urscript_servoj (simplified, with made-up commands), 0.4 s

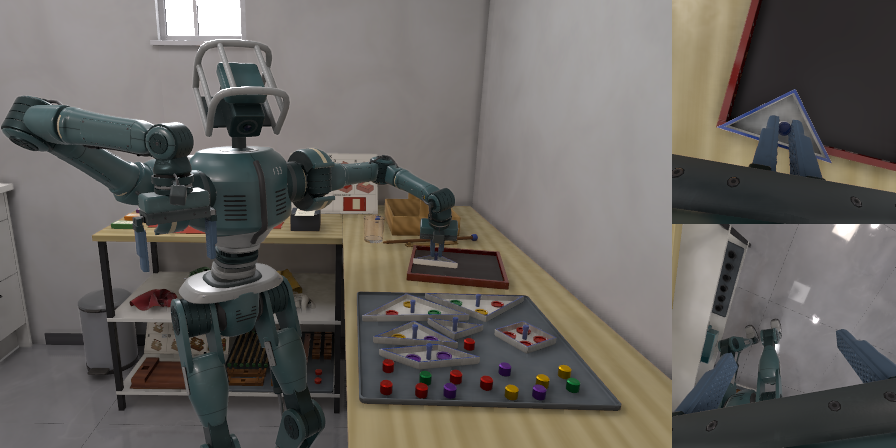R joints -21 129 34 112 -54 84 -142, 382 -291 291, 0 0 -100, 0 -100 0, 110. L joints 93 104 -102 112 -109 101 142, 228 572 95, -29 30 -91, 72 69 0, 13. Torso joints 434. Base. Camera 1216 -552 583, -78 57 -26, 59 81 1
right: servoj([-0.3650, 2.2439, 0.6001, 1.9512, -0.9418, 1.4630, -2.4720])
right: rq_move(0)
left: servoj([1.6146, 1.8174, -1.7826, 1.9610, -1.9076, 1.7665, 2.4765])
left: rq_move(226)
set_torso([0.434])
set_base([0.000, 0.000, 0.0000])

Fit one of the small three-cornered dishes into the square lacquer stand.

right: servoj([-0.3689, 2.2409, 0.5962, 1.9585, -0.9485, 1.4545, -2.4687])
left: servoj([1.6774, 1.8269, -1.9220, 1.9249, -1.9315, 1.7052, 2.5272])
left: rq_move(255)
set_torso([0.438])
